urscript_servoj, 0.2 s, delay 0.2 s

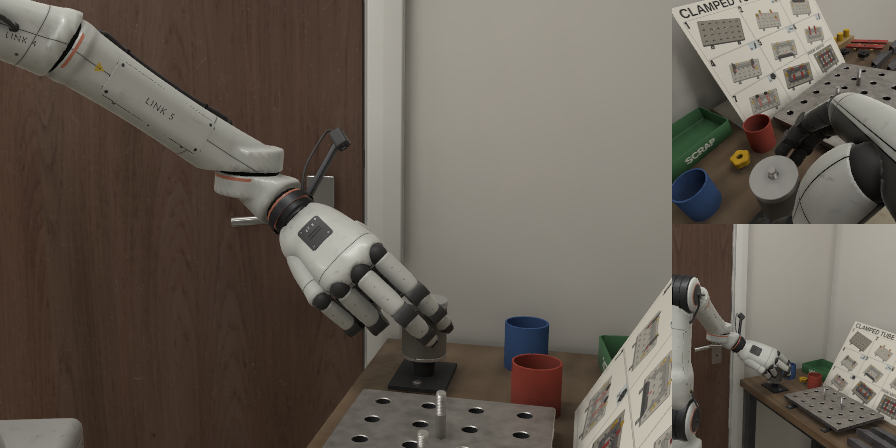R joints -27 0 125 -86 63 151, 626 74 83, 69 9 -72, 13 -99 0, 76, tips 21 18 177, 33 115 178, 9 115 178, -14 57 94, -30 55 84. Torso joints 363. Camera 457 -957 388, 6 98 -18, 100 -7 -1
servoj([-0.4705, -0.0030, 2.1740, -1.4990, 1.0999, 2.6399])
rq_move(113)
set_thumb([0.021, 0.018, 0.177])
set_index([0.033, 0.115, 0.178])
set_middle([0.009, 0.115, 0.178])
set_ring([-0.014, 0.057, 0.094])
set_little([-0.030, 0.055, 0.084])
set_torso([0.363])

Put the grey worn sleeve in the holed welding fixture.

servoj([-0.4697, -0.0070, 2.1778, -1.4991, 1.0953, 2.6389])
rq_move(128)
set_thumb([0.021, 0.024, 0.177])
set_index([0.033, 0.110, 0.178])
set_middle([0.009, 0.109, 0.178])
